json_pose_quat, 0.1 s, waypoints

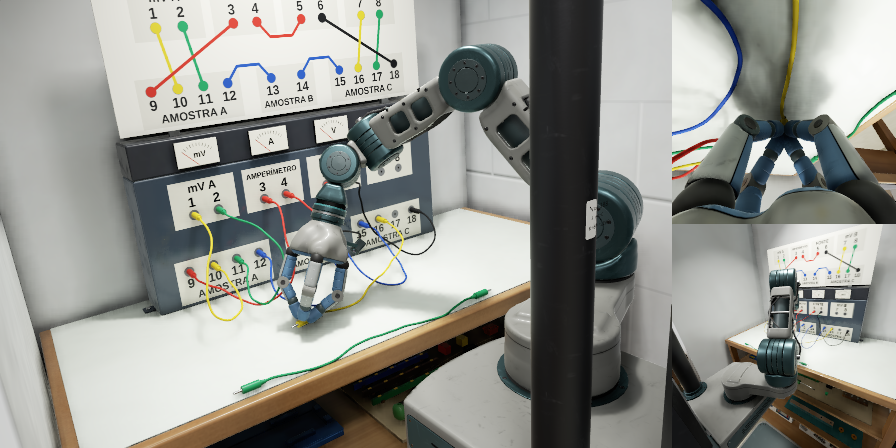R 451 165 33, -10 46 -88, -82 46 33, 3, tips 0 -13 157, 13 0 157, 0 9 155, -9 0 155. Base. Camera -341 549 441, 83 -49 -28, -53 -84 -10
{"arm": {"position": [0.451, 0.165, 0.033], "rotation": [0.069, -0.463, 0.853, 0.231], "gripper": 0.003, "thumb": [0.000, -0.013, 0.157], "index": [0.013, 0.000, 0.157], "middle": [0.000, 0.009, 0.155], "ring": [-0.009, 0.000, 0.155]}, "base": [0.000, 0.000, 0.000]}

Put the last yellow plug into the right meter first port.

{"arm": {"position": [0.451, 0.165, 0.078], "rotation": [0.070, -0.462, 0.854, 0.229], "gripper": 0.000, "thumb": [0.000, 0.010, 0.143], "index": [-0.021, 0.000, 0.132], "middle": [0.000, -0.020, 0.133], "ring": [0.021, 0.000, 0.132]}}
